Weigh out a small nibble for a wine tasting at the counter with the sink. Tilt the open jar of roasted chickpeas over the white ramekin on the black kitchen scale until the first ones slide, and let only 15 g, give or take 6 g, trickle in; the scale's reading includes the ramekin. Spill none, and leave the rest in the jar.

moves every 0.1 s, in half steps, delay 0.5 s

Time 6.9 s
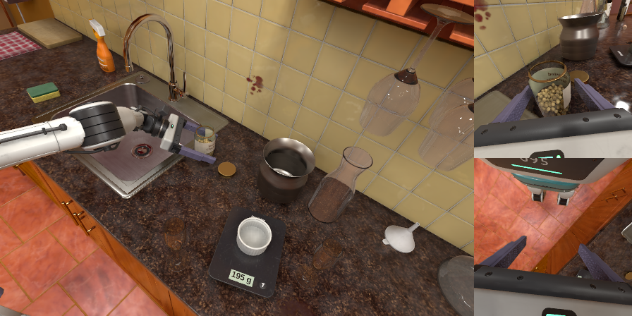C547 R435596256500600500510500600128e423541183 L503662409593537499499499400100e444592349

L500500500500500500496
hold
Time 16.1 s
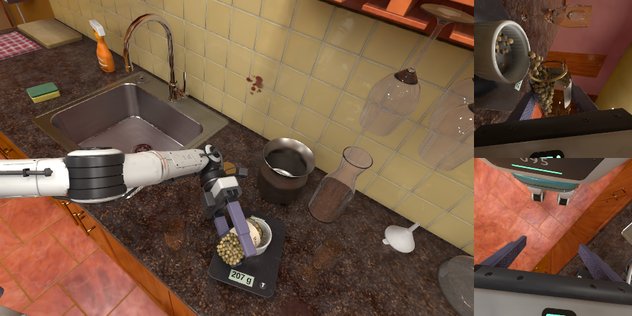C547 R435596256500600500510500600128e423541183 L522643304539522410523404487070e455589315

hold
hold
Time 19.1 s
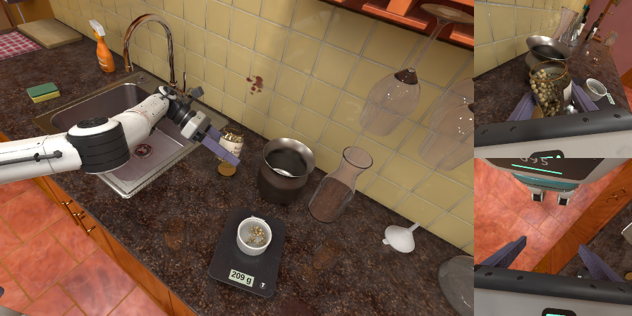C547 R435596256500600500510500600128e423541183 L517643388586544474489467406070e451590334

L470552533519494494500e488524525
L487552515509498498500
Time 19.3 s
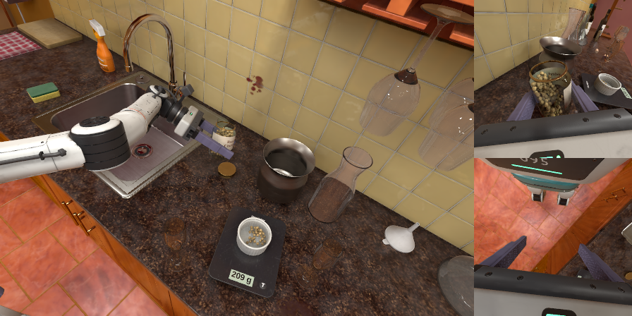C547 R435596256500600500510500600128e423541183 L513645395589542482492476403070e450590337

L497540503
L497526500
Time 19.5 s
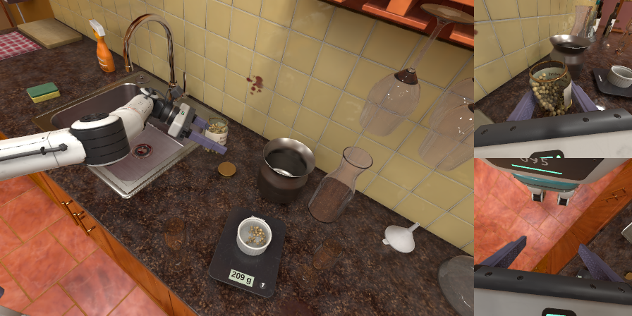C547 R435596256501600500510500600128e423541183 L507650404591540493496491400070e448592340

L499510499501500501500
hold
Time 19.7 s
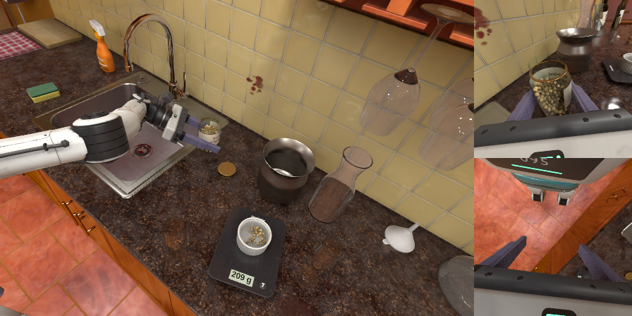C547 R435596256500600500510500600128e423541183 L503656408593537498499499400070e447595343

hold
hold
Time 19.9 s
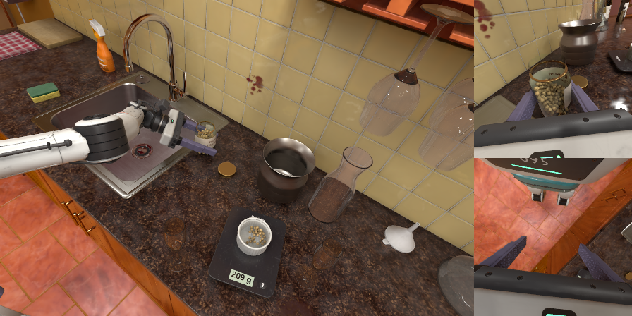C547 R435596256500600500510500600128e423541183 L503660409593537499499500400070e446598345

hold
hold
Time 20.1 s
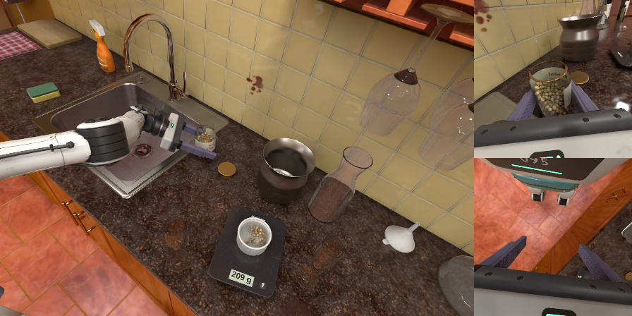C547 R435596256500600500510500600128e423541183 L503662409593537499499500400070e446599345

L500500500500500500540
L500500500500500500540
